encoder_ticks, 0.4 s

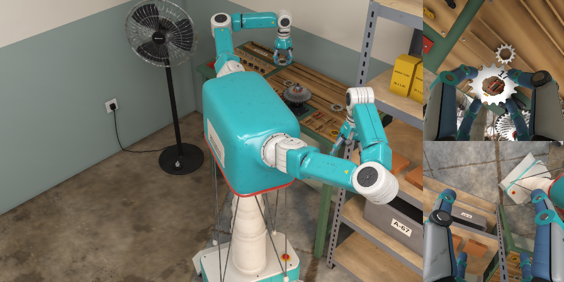R joints 86 93 -41 137 -50 103 163, 254 -298 260, 0 0 -100, 0 100 0, 126, tips 0 -73 123, 72 0 123, 0 72 123, -72 0 123. L joints 62 100 -55 103 -77 90 39, 391 505 157, 1 1 -100, 95 32 1, 57, tips 0 35 123, 38 0 124, 0 -35 123, -35 0 123. Torso joints 415. Base. Camera -471 -1231 1263, 20 74 -64, 95 -31 -7
3027,3102,1580,3608,1474,3216,3899,126,0,-73,123,72,0,123,0,72,123,-72,0,123,2754,3188,1426,3222,1176,3076,2494,57,0,35,123,38,0,124,0,-35,123,-35,0,123,415,0,0,2048

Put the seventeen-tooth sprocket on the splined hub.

3025,3103,1580,3609,1473,3214,3898,126,0,-73,123,72,0,123,0,72,123,-72,0,123,2828,3111,1424,3370,1178,3102,2698,42,0,21,119,14,0,117,0,-14,117,-15,0,117,416,0,0,2048
